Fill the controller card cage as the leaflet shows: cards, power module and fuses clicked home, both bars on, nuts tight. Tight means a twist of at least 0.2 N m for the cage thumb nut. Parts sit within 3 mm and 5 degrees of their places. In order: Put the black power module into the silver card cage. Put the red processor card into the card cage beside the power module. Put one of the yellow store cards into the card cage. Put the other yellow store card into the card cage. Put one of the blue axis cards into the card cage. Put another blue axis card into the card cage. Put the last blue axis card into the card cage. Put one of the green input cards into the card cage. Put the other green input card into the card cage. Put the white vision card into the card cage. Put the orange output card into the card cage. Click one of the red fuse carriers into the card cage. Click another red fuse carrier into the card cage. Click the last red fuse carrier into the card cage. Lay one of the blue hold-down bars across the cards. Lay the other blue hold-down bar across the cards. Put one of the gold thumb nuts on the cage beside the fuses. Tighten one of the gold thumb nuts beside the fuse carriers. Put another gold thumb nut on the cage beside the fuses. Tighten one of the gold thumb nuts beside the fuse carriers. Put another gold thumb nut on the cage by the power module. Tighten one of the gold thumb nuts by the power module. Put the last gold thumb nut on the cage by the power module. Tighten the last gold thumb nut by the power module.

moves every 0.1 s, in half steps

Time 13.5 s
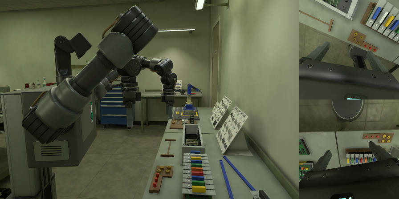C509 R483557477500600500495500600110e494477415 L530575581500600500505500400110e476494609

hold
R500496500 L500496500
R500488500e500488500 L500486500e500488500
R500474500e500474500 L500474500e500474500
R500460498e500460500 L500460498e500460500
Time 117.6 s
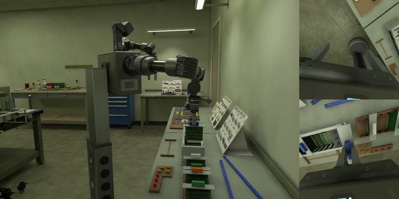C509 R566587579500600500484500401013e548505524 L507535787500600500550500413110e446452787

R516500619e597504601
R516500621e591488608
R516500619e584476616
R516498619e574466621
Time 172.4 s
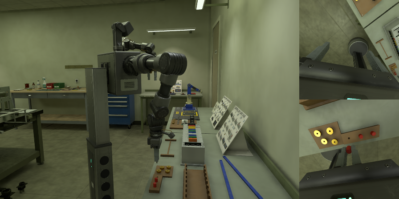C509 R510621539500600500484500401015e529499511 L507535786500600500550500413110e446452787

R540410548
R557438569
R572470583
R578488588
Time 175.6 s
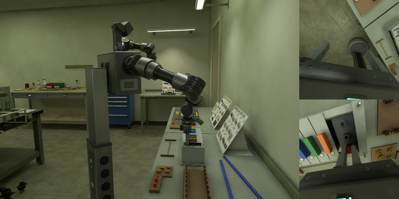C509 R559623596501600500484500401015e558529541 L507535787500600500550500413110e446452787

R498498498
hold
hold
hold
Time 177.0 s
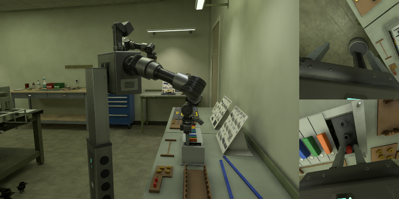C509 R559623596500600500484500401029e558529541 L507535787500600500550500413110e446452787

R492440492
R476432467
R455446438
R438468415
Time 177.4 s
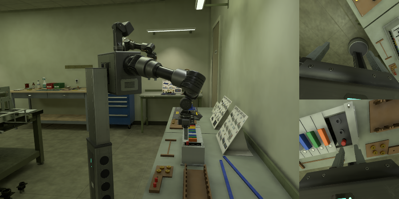C509 R555612590501600500484500401029e554521534 L507535787500600500550500413110e446452787

R431488405
R429500401
R431500403
R431500405
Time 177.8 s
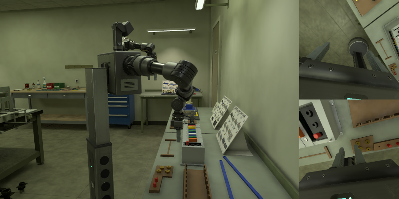C509 R541610571500600500484500401029e540509519 L507535786500600500550500413110e446452787

R429498405
R429498403e428418459
R431498403e430424469
R433500403e439430479
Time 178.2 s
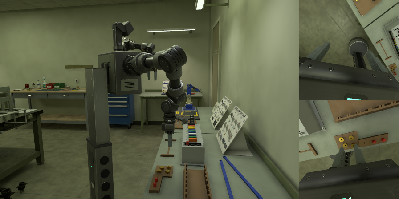C509 R527610553500600500484500401029e526493510 L507535787500600500550500413110e446452787

R431500403
R431500403
R433506407
R446536427
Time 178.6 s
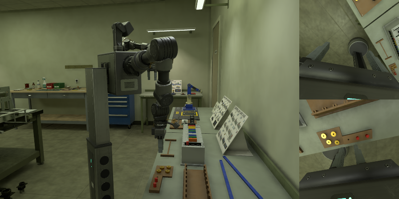C509 R514611533500600500484500401029e518482508 L507535787500600500550500413110e446452787

R461570446
R483600473e565606515
R495610488e575622524
R500598500
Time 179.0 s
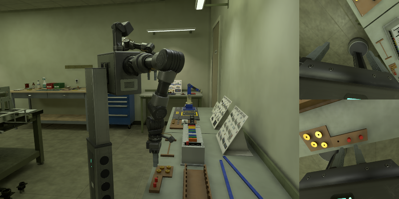C509 R508628526500600500485500401029e528500511 L507535786500600500550500413110e446452787

R498574504
R498540504
hold
hold
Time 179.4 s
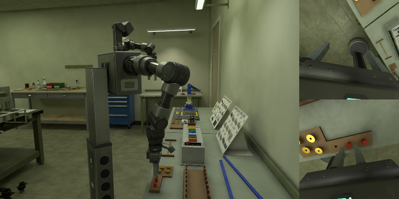C509 R508638526500600500484500401029e532511514 L507535787500600500550500413110e446452787

R500500500
hold
hold
R502518500
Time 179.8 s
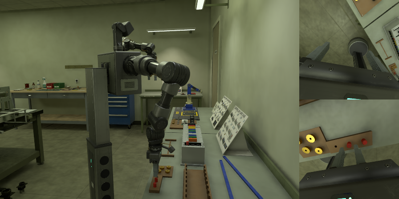C509 R508638526500600500484500401029e532511514 L507535787500600500550500413110e446452787

R502536500
R502544500
R500538500e500538508
R500524500
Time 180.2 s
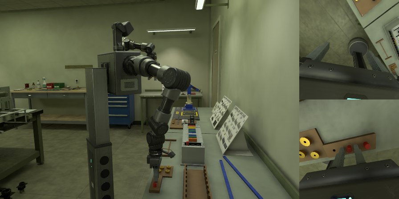C509 R509645526500600500484500401029e533518516 L507535787500600500550500413110e446452787

hold
hold
R500498500500500500471
R500500500
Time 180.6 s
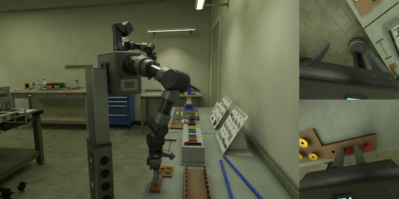C509 R509647526500600500484500401029e533519516 L507535787500600500550500413110e446452787

hold
hold
hold
hold
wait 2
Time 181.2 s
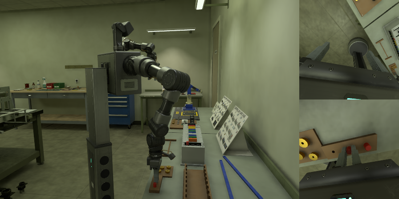C509 R509647526500600500484500401015e533519516 L507535787500600500550500413110e446452787

R500468500
R500432500
R500398500
R500386504
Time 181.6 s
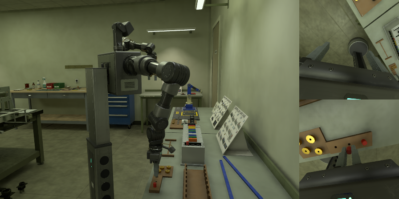C509 R509636526500600500484500401015e531508513 L507535786500600500550500413110e446452787

R507380512
R519388523
R542414548
R562444571
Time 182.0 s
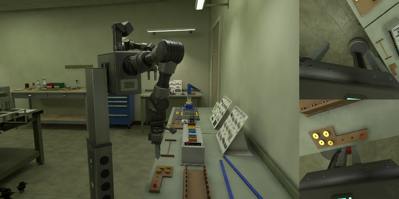C509 R512614531501600500484500401015e525485511 L507535787500600500550500413110e446452787

R574474586
R579490590
R581500592
R583500592
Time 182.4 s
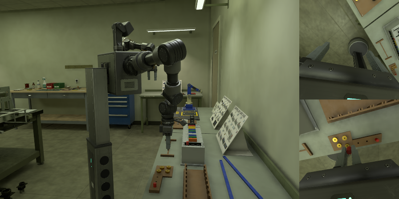C509 R528610549500600500484500401015e529488512 L507535787500600500550500413110e446452787

R581500592
R581500592
R579500592
R581500592
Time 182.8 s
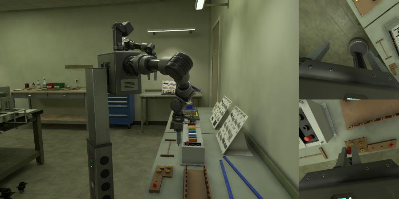C509 R544610567500600501484501401015e537505516 L507535787500600500550500413110e446452787

R581500592
R579502592e568582573
R577502592e572564585
R574506586498498500500e570542585
